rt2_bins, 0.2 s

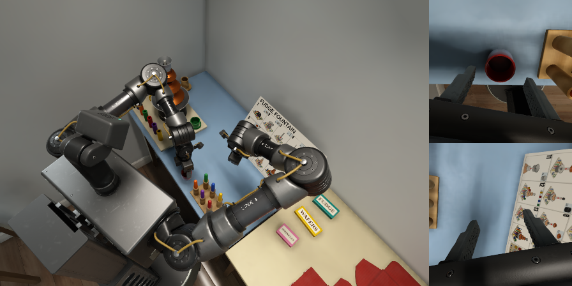R 505 -168 972, 33 13 -94, 93 11 34, 68. L 367 22 822, 0 0 -100, -50 -87 0, 74. Base. Camera -6 -375 1867, 46 30 -83, 60 -80 4

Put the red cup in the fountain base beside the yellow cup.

0 128 128 128 128 128 128 98 129 128 116 128 128 128 82 128 128 128
